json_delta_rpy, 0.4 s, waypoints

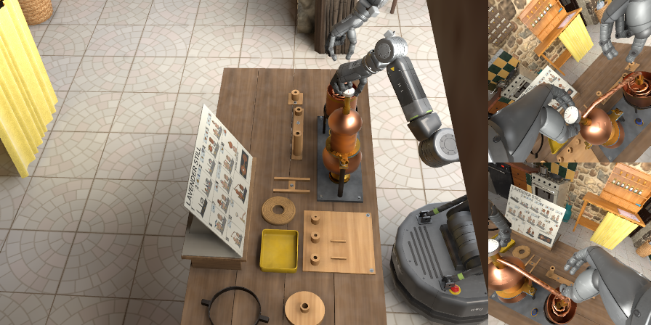R 527 -216 416, 3 32 -95, 99 -14 -1, 27, tips 15 25 125, 24 68 125, 6 67 125, -10 41 66, -21 39 60. L 541 -36 422, 2 -1 -100, -91 42 -2, 32, tips 15 -22 124, 24 -69 125, 7 -69 125, -10 -43 56, -22 -42 51. Base. Camera 910 1281 1636, -2 -66 -75, -99 9 -5

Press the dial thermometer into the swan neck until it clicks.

{"right": {"position": {"x": 0.1, "y": 0.0, "z": 0.0}, "grip": 0.28, "thumb": {"thumb_x": -0.3, "thumb_y": -0.5, "thumb_z": 0.0}, "index": {"index_x": 0.0, "index_y": -0.4, "index_z": 0.0}, "middle": {"middle_x": 0.0, "middle_y": -0.4, "middle_z": 0.0}, "ring": {"ring_x": 0.0, "ring_y": 0.1, "ring_z": -0.1}, "little": {"little_x": 0.2, "little_y": 0.1, "little_z": -0.8}}, "left": {"position": {"x": -0.5, "y": -0.4, "z": -13.5}, "rotation": {"roll": 0.1, "pitch": 0.3, "yaw": 0.0}, "grip": 0.18, "thumb": {"thumb_x": 3.1, "thumb_y": -27.9, "thumb_z": -8.9}, "index": {"index_x": -1.9, "index_y": 14.6, "index_z": -4.0}, "middle": {"middle_x": -0.6, "middle_y": 13.7, "middle_z": -4.9}, "ring": {"ring_x": -0.1, "ring_y": -0.3, "ring_z": -0.2}, "little": {"little_x": 0.4, "little_y": 0.0, "little_z": 0.0}}}
